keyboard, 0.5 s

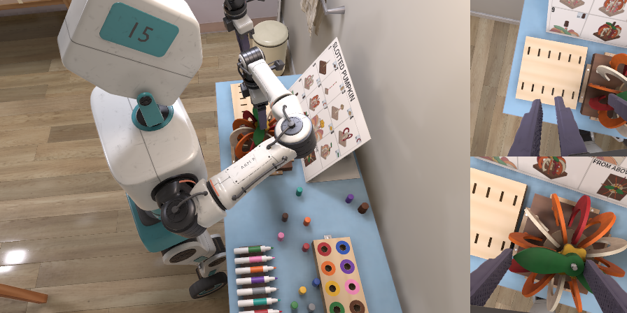R 30 943 705, 8 100 2, 24 0 -97, 105. L -11 834 894, 13 99 6, 42 0 -91, 19. Base. Camera 1138, -5 87 49, 100 6 0

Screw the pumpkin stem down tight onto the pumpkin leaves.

R> r9 z13
